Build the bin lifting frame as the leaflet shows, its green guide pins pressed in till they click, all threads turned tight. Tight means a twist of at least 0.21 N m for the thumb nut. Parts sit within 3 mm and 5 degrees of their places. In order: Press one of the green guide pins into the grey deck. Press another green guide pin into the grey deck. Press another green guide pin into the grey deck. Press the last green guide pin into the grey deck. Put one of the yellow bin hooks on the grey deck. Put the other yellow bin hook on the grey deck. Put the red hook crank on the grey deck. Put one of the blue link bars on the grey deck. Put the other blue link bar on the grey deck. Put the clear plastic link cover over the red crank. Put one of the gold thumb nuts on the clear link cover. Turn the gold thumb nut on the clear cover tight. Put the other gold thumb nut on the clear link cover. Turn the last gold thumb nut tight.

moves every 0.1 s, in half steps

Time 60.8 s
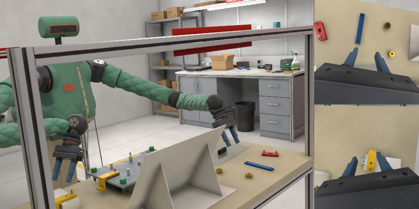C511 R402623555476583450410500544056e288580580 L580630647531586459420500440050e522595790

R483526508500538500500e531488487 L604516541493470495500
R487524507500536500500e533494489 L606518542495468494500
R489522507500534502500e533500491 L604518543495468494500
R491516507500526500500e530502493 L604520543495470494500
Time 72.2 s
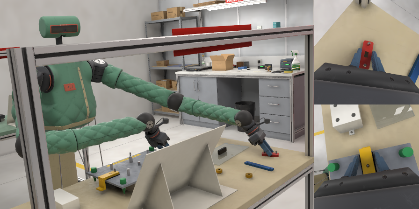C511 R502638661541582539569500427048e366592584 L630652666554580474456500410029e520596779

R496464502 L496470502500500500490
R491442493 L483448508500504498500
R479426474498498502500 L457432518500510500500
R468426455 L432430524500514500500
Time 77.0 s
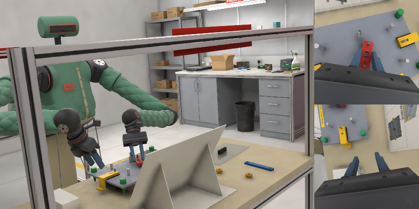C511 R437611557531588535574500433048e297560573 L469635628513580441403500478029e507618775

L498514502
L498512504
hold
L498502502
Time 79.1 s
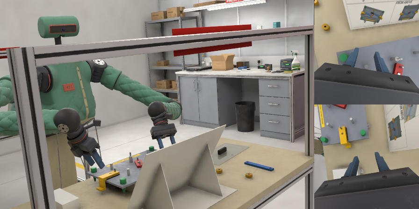C511 R437611557531588535574500433048e297560573 L508628629521580444406500465046e515607783

L605500504498488500500
L607504506500490500500
L605504506500490500500
L607506506500488498500
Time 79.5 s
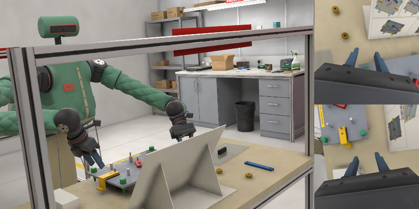C511 R437611557531588535574500433048e297560573 L531629629525580445409499458046e517605785

L607506506500490498500
L605506506500490500500
L605506504498490500500
L603510505500488498500
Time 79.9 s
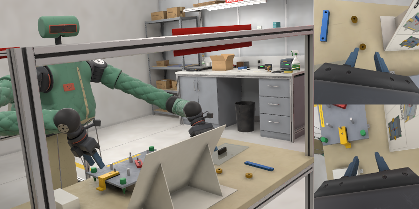C511 R437611557531588535574500433048e297560573 L551631630528580447412500452046e518602783

L605512506500488498500
L603510507500490500500
L603510507498490500500
L603514507500490498500
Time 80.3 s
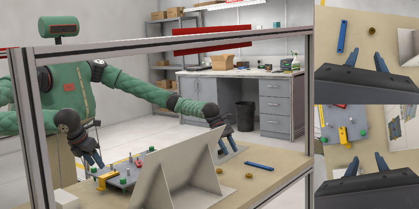C511 R437611557531588535574500433048e297560573 L577635630533580450417499444046e519598779

L603518507500490498500
L599518503500488498500
L589520504500490498500
L569516504500492498500
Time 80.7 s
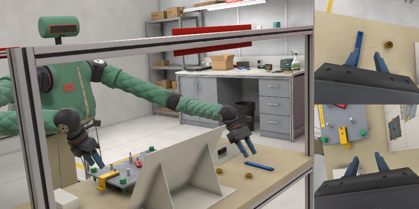C511 R437611557531588535574500433048e297560573 L598640630537580453421500438046e518595769

L547510506
L524506504498496500500
hold
hold
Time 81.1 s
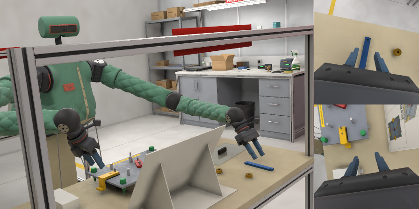C511 R437611557531588535574500433048e296560573 L606642631538580453423499436046e518594766

hold
hold
L498510504
L499524506500502500500
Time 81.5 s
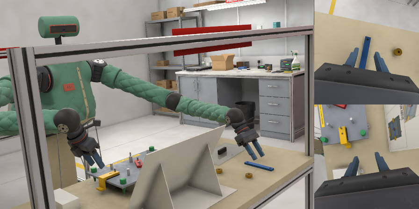C511 R437611557531588535574500433048e296560573 L605644631538580453423500436046e518594766

L499534506
L498538504
L498532502
L498518502
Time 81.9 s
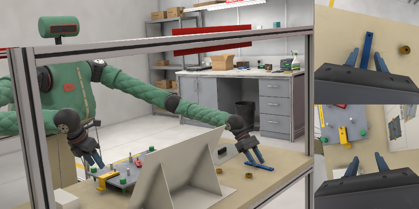C511 R437611557531588535574500433048e296560573 L605652631538580453423500437046e516597764

hold
L498500504
hold
hold
L498496502500500500460
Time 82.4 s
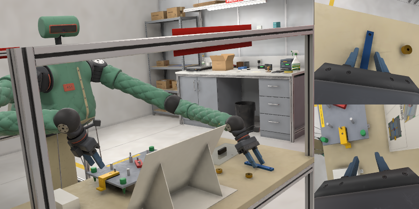C511 R437611557531588535574500433048e296560573 L605653631538580453423500437046e516597764

L498496502500500500460
L498496502500500500460
L498496502500500500473
hold
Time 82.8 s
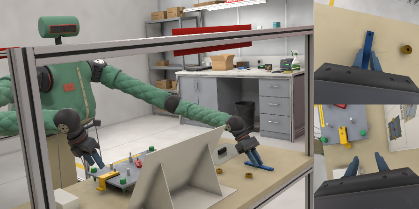C511 R437611557531588535574500433048e296560573 L605653631538580453423500437021e516597764

hold
L498492504
L498478504
L495460507500502500500
L476440518500512500500
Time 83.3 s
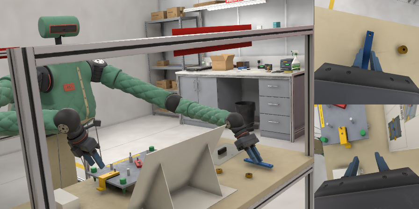C511 R437611557531588535574500433048e296560573 L605649631538580453422500437021e517596766

L455428530500524500500
L431426531498532500500
L410434522498534500500
L395442514500536500500
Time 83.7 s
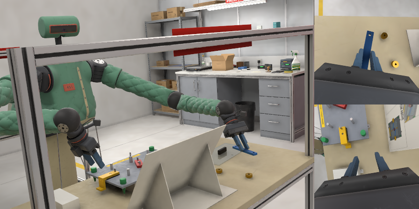C511 R437611558531588535574500433048e296560573 L588633637527579445410501457021e521595782

L392452508500536502500
L390460502500536502500
L388466500500536502500
L385468497500536502500
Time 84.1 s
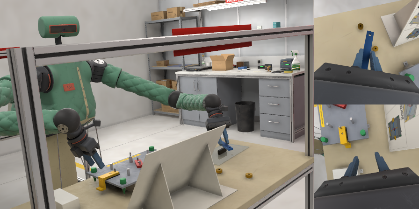C511 R437611557531588535574500433048e297560573 L565625637512580441402501482021e522595790

L381470495500538502500
L383476495500536502500
L383480493500536500500
L378482489498536500500
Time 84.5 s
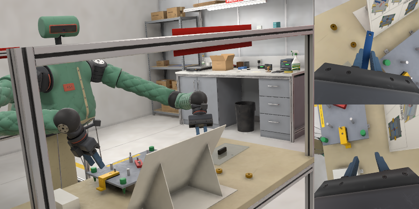C511 R437611557531588535574500433048e297560573 L540621635496580440400501508021e522596792

L380484487500536502500
L382488487500536502500
L384488485500536502500
L382492483500536502500
